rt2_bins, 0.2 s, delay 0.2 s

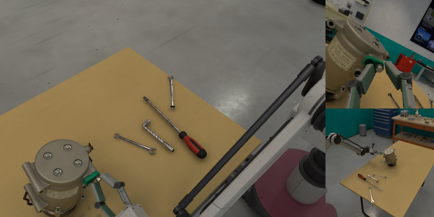R 830 -357 926, -7 -99 14, -80 14 58, 22. Camera 940 -17 1580, -45 -48 -76, -74 68 1

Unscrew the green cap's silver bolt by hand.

0 128 128 127 119 42 144 210
